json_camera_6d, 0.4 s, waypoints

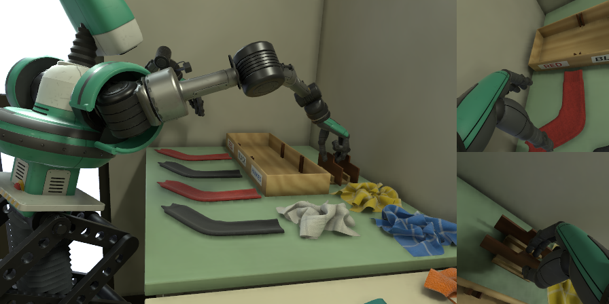R 324 17 1155, -5 97 25, 99 1 17, 22, tips 15 28 124, 24 65 125, 6 66 125, -10 40 66, -22 39 59. L -139 -134 1305, -4 96 26, -68 16 -71, 96, tips 15 12 123, 21 -106 124, 4 -106 125, -13 -107 122, -28 -104 102. Base. Camera 377, 4 -96 -26
{"right": {"position": [0.324, 0.017, 1.155], "rotation": [-0.159, -0.258, 0.953, 0.986, 0.008, 0.167], "gripper": 0.022, "thumb": [0.015, 0.028, 0.124], "index": [0.024, 0.065, 0.125], "middle": [0.006, 0.066, 0.125], "ring": [-0.010, 0.040, 0.066], "little": [-0.022, 0.039, 0.059]}, "left": {"position": [-0.139, -0.134, 1.305], "rotation": [0.728, 0.211, -0.652, -0.684, 0.163, -0.711], "gripper": 0.096, "thumb": [0.015, 0.012, 0.123], "index": [0.021, -0.106, 0.124], "middle": [0.004, -0.106, 0.125], "ring": [-0.013, -0.107, 0.122], "little": [-0.028, -0.104, 0.102]}, "base": [0.000, 0.000, 0.000]}

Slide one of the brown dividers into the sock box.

{"right": {"position": [0.324, 0.018, 1.155], "rotation": [-0.159, -0.258, 0.953, 0.986, 0.008, 0.167], "gripper": 0.012, "thumb": [0.015, 0.033, 0.124], "index": [0.024, 0.061, 0.125], "middle": [0.006, 0.059, 0.125], "ring": [-0.010, 0.040, 0.067], "little": [-0.021, 0.039, 0.060]}, "left": {"position": [-0.139, -0.134, 1.305], "rotation": [0.728, 0.211, -0.652, -0.684, 0.163, -0.711], "gripper": 0.096, "thumb": [0.015, 0.012, 0.123], "index": [0.021, -0.106, 0.124], "middle": [0.004, -0.106, 0.125], "ring": [-0.013, -0.107, 0.122], "little": [-0.028, -0.104, 0.102]}, "base": [0.000, 0.000, 0.000]}
